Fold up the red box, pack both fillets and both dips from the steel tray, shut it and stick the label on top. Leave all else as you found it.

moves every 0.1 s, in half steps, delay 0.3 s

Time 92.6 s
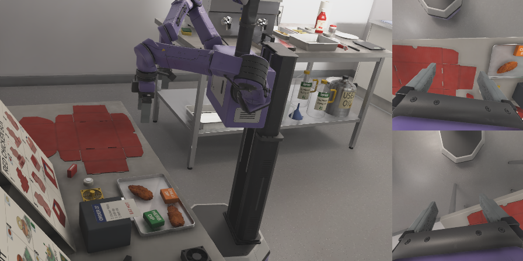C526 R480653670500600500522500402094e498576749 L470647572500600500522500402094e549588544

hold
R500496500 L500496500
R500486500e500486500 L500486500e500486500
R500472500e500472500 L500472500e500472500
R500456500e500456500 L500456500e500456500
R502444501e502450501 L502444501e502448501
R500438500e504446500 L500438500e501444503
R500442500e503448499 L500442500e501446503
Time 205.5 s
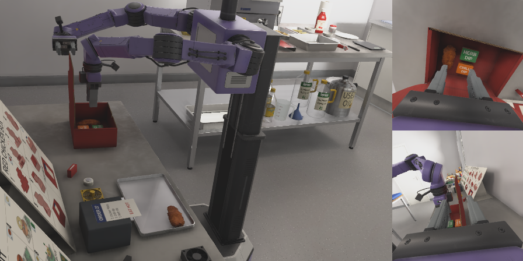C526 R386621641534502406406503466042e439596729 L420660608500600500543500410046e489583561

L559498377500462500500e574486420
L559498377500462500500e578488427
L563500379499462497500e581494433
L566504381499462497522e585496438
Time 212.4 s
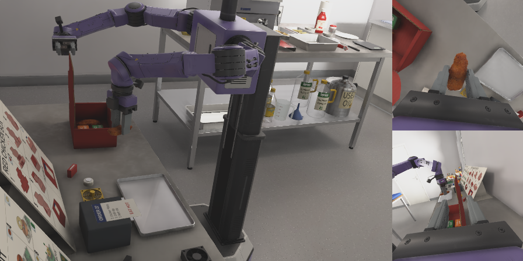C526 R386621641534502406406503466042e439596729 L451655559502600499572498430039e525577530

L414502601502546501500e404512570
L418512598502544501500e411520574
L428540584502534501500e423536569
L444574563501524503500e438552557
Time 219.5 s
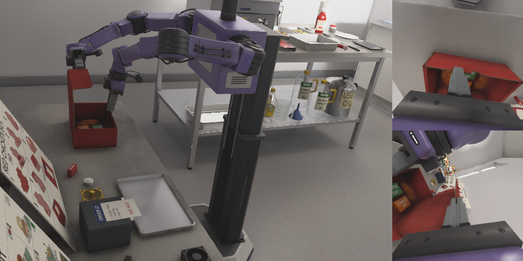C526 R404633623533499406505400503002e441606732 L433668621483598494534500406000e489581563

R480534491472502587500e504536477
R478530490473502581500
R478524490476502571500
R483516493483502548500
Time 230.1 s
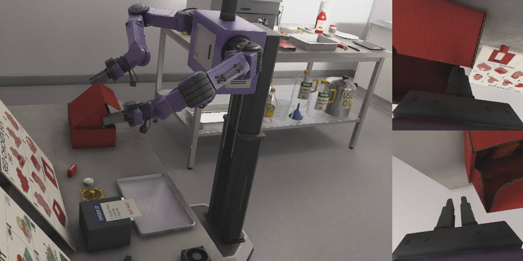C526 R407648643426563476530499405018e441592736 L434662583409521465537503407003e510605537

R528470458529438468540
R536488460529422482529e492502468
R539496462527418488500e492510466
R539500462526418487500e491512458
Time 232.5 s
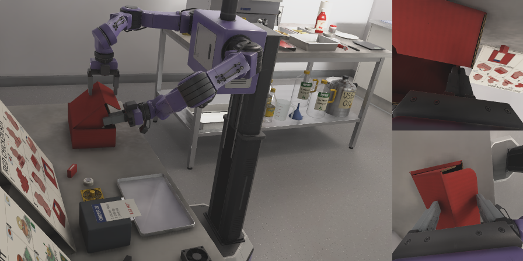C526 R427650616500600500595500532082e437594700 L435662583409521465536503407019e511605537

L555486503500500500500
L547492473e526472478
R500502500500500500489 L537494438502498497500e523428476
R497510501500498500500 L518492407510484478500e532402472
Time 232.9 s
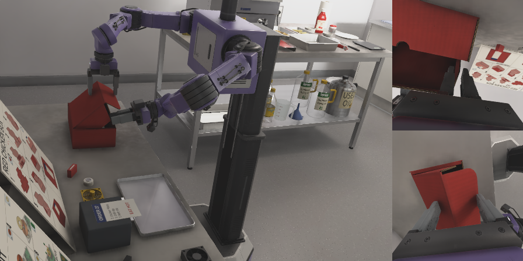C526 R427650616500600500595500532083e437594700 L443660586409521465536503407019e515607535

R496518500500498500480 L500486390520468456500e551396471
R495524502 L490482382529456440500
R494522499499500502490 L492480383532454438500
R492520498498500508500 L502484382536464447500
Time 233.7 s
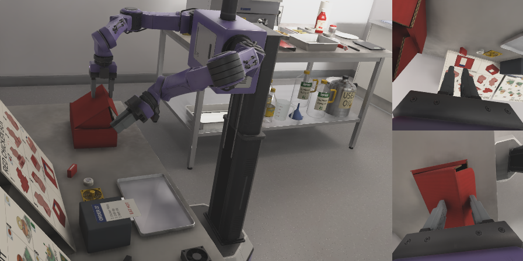C526 R425654616497600498594503533048e437596700 L448656554439563453563502422019e536582525

R492504498493500517495e499506511 L544496380544494495510
R492504498495500513500e500504509 L550500386543498501500
R494504499e500506504 L557504390542504507500
R494502499500500504500e500504500 L566508395541508513500
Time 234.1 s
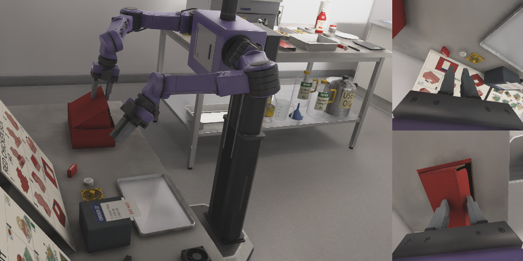C526 R424655615482598493593519533039e437596703 L455654532447579469568518429023e563590523

R497504501500500504500 L573512399539510517500
R501514503496500511500 L573512401539510520500
R507528504493500521500 L572512403539508520500
R510538506489500528500 L566516406538506521500
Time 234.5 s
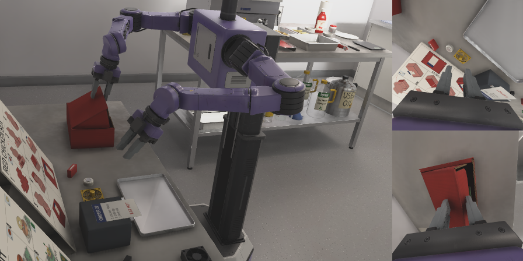C526 R423655615477597492591524533037e437597703 L465655513443582491565539435029e581602529

R512540507490500531521 L559518411536498525500
R517532507493500521500 L542520429532478534500
R519522506 L529520448526454540500
Re501510503 L519520462523438545500
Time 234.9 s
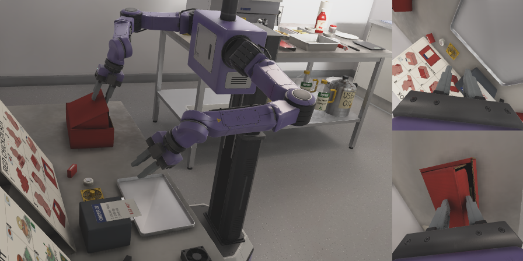C526 R424659616465593487587538531042e437598706 L478658496433573513556561445029e586608532

R509508505 L515518465522432547500
R507516504 L511520467522432547500
R507530504 L510522466522432547500
R508538502 L510524466522430547500e510592577
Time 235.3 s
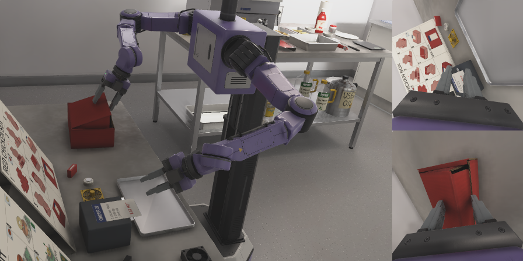C526 R427663617458589485584545530059e437600707 L484661486415553503550582471029e593619540

R505536503 L508520470520434546500e497592576
R503530502 L505514480514454533500e492568555
R502524501 Le493534528
R500520500
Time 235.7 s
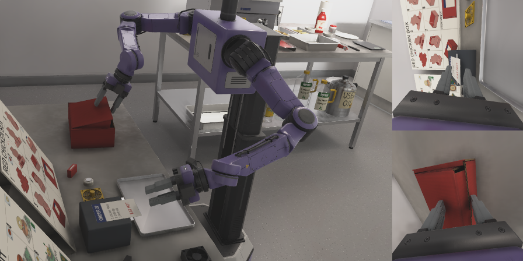C526 R428667617458589485584545530059e437602706 L486665479409529471530595501029e596633553

R500516500 L499498502500498500500
hold
hold
hold
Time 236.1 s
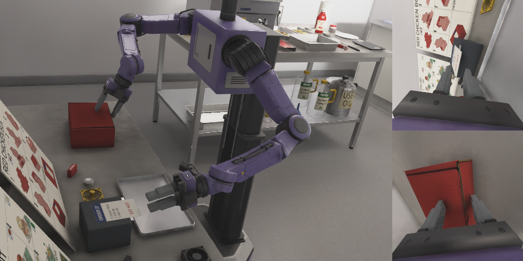C526 R428671617458590485584544530059e438604706 L486667477411521459519598509029e595638556

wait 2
R502484501e499496506 L473506487500498500500
R503462502e498486503 L448512478500496500500
R503434502e496472507 L438512472500494500500
R496422503501500498460e495460509 L451510477500496500472
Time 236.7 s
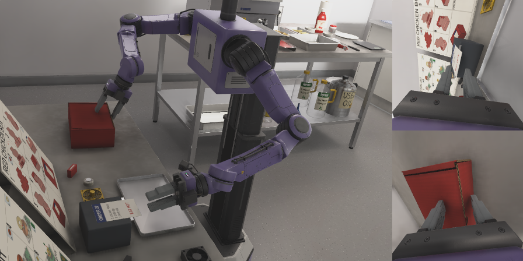C526 R428672617458590485584545530059e438604706 L486667477412521458519598509029e594637556

R474430506504500489460e496462511 L471506486
R447446509508502477464e498476508 L489500496500498500500
R423470510511504467500 L500494500
R412486506512502463500 L505482503
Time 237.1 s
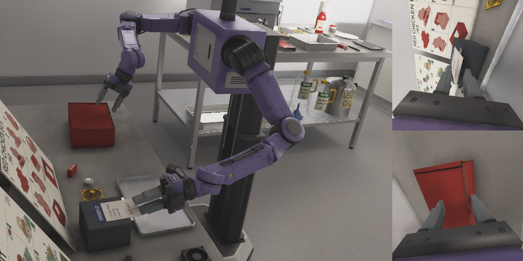C526 R429661618459590485585544530032e437598708 L476669473413521456519598509004e587639550

R412492506512502463500 L514460508
R419488510511502465500e503502458 L523436513
R434488511509502471500e504502456 L533416519
R445494508508502477500e506506457 L535412520
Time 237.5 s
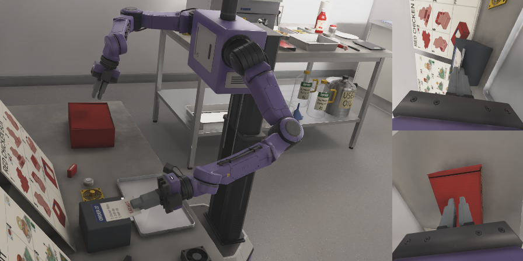C526 R415656619477597492592524531012e437597706 L476666473413521456519598509000e589634548

R464500503505502487500 L522438514
L508466507
R497500501501500498500
hold
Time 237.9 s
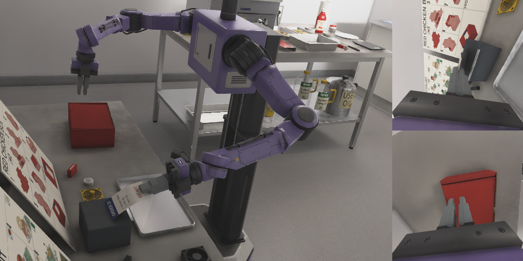C526 R404654621495600498595505531012e438597699 L482653476413521455519598510000e599620545

hold
L471498536499502497500
L438498573
L413498603500504496500
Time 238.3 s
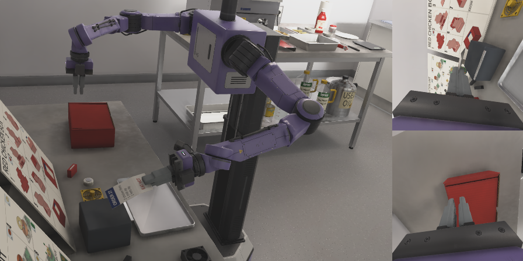C526 R403654621497600499595503531012e438597698 L482650476413521455519598509000e599619545

L412502609502504497500
L412502609503504495500
R500500500 L414502608503504495500
L418500610503504495500
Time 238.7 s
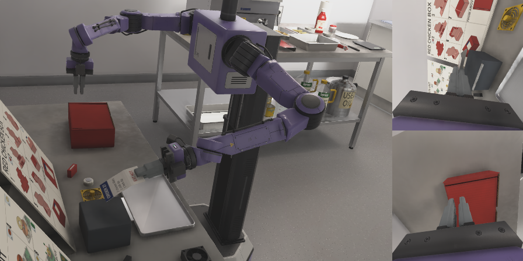C526 R403654621497600499595504531012e438597698 L472650488413522456521597509000e593608537

L421500612502506497500
L426500617502506497500
L433500620502504497500
L440500624501504498500
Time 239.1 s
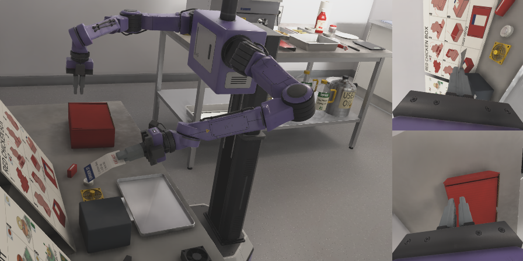C526 R403654621497600499595504531012e438597698 L459650505413525459523597510000e583601530

L446502626500506500500
L451502628499506502500e376478493
L457502630498506503500e375484503
L466502635500506504500e372496516
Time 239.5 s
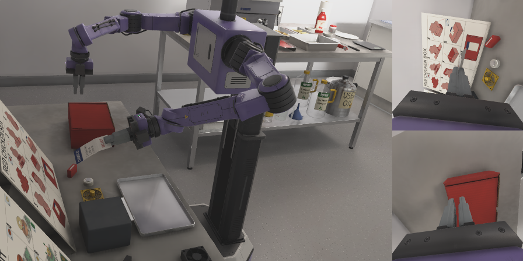C526 R402654621497600499595504531012e438597698 L446650526412527461525596510000e564594523

L471502635499506506500
L473502634500506504500
L473504634498506503500
L473504634498506503500
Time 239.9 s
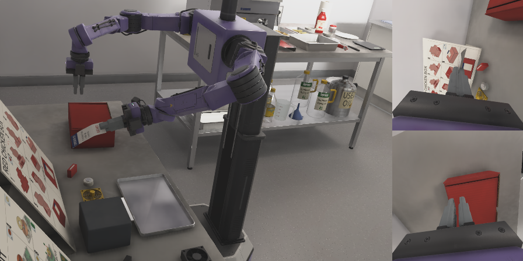C526 R402654621497600499595504531012e438597698 L438651552410525465523597508000e536590524

L473506634498506503500e380520568
L473508631e390528578
L473510627
L477514615
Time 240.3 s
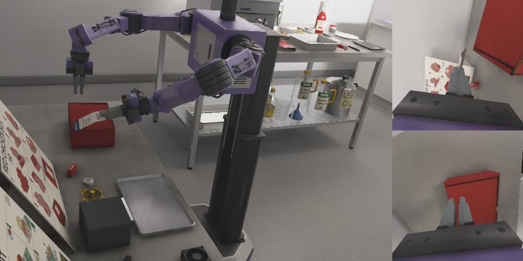C526 R402654621497600499595504531012e438597698 L433651576408522468521597507000e513592534

R503502495 L478516600
R512508466 L482514577
R525518431 L488514555
R532526410e524514415 L494518531
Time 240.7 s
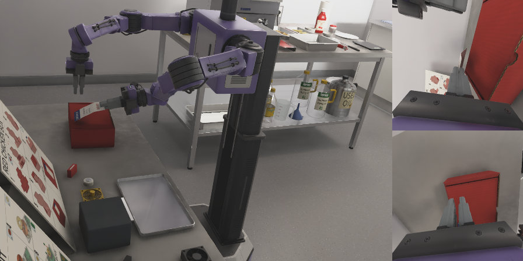C526 R402654621497600499595504531012e438597698 L428654598407521469521598506000e497597549

R530530414e529518420 L500524512502502501500
R524536433e528524438 L503528502
R514540458 L506528501
R507542479 L507530504
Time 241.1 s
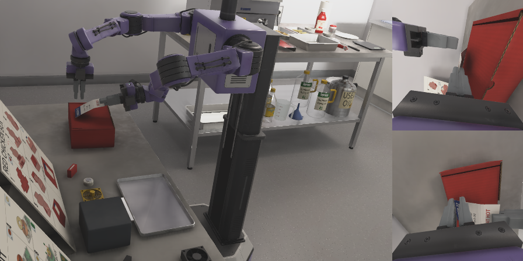C526 R406658610497600499595503531012e441599685 L426657607407521469521598506000e492600556

R502536492 L509532505
R501528498 L507522504
R500520500 L504512500
R500516500
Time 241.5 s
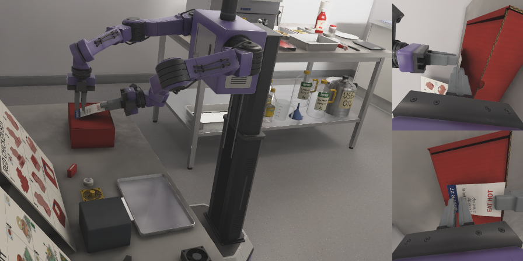C526 R409664602497600499595503531012e445602679 L427662608407521469520598506000e491603557

R500512500 L500500500500500500512
R500512500 L500500500
hold
hold
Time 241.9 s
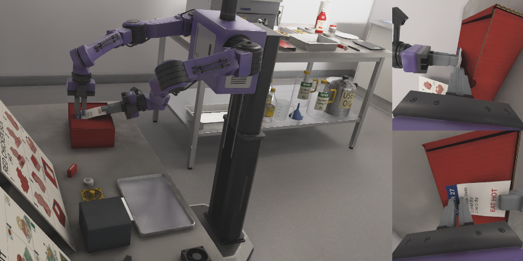C526 R409668602497600499595504531012e445603679 L428664608407521470520598506000e491604557

L502500501
L514498503e500500500
L529494509e498498503
L543492513e495492504
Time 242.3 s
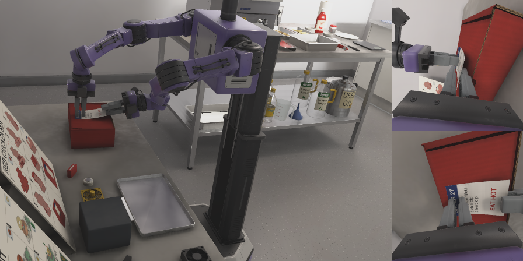C526 R409668602496600499595504531012e445603678 L428664608407521469520598507013e491604558

R500506500 L546490512e492488510
R504496500 L538488489e502482492
R512484502 L525484459e519476467
R537484512 L521478422e541470438
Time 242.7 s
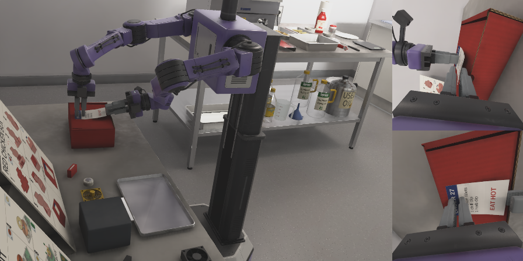C526 R409668602496600499595504531012e445603678 L434663610407521470520598507013e491603558

R560492520 L522472400e562462418
R556508520 L524470383e584456403
R531514510e494504519 L519470376500500500540e600456403
R508518502e501514503 L510472371500498500540e613458409
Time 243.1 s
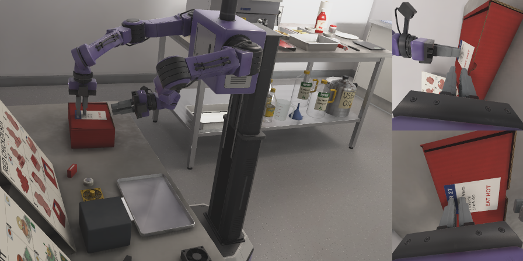C526 R412666603496600499595504531012e442602684 L438660602407521470520598507013e497597549

R501514498 L502474368500498500540
R503498502 L498476377500500500540
R511484504 L495480390500500500534
R534484512 L493484409
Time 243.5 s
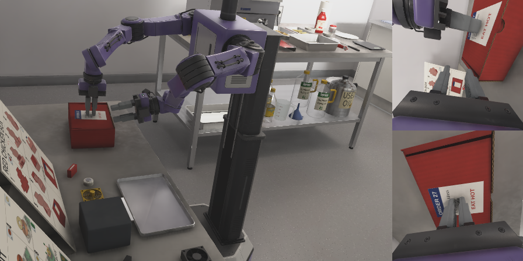C526 R418668605496600499595504531012e442603686 L442655580407521469520598507060e516590533

R556494518e490496531 L493488427
R552508518e493504526 L497492457
R528514511
R505516503 L499500497
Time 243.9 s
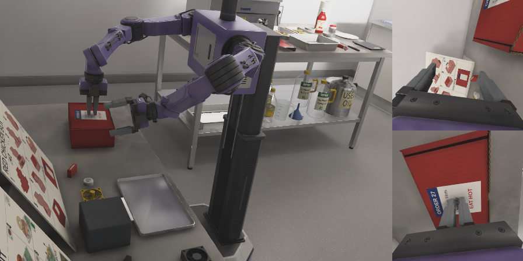C526 R421666606496600499595504531012e440602689 L441651561407521469520598507094e532586526

R499514502
R496490507
R494464519500500500540
R484442546500500500540
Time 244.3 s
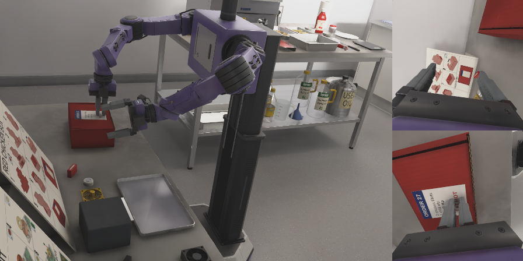C526 R427668608496600499595504531012e440603691 L441650557407521469520598507094e535586525

R477436574500500500540e483468580
R468442603500500500540e484474599
R462452616500500500535e490480609
R461460615e498482611
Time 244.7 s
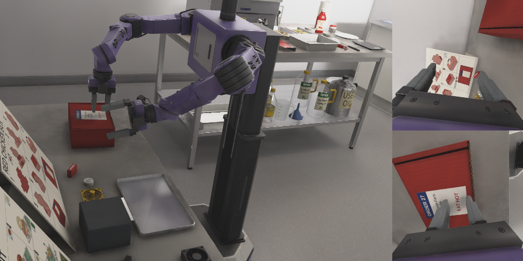C526 R425662612496600499595504531052e438598698 L440651557407521469520598507094e534586525

R466468607e504486599
R471472589e507488577
R477478570e508488559
R486488542
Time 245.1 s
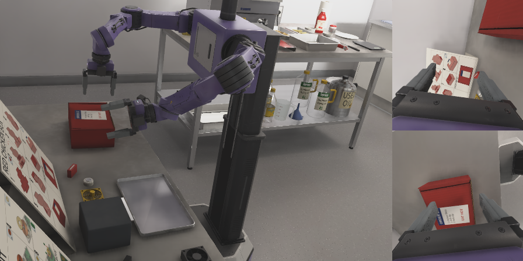C526 R419654632496600498595505531094e437595717 L440651557407521469520598507094e535586525

hold
hold
R500500500
hold
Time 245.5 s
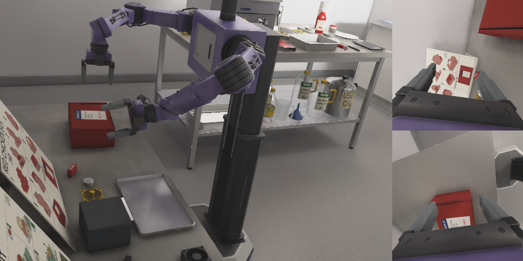C526 R415650643496600498595504531094e438594725 L440651557407521469520598507094e535586525

hold
hold
hold
hold
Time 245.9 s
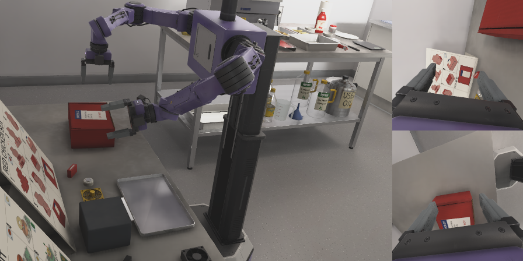C526 R415650643496600499595504531094e438594725 L440651557407521469520598507094e535586525

hold
hold
hold
hold
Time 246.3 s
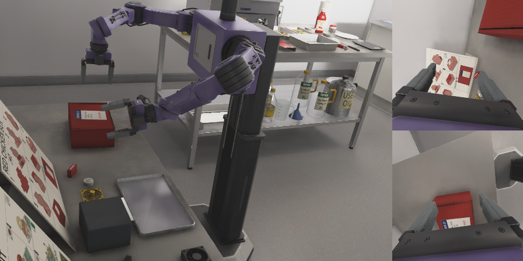C526 R415650643496600499595504531094e438593725 L440651557407521469520598507094e535586525

hold
hold
hold
hold
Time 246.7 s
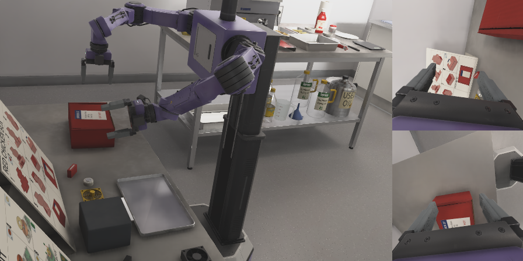C526 R415650643496600499595504531094e438594725 L440651557407521469520598507094e535586525

done
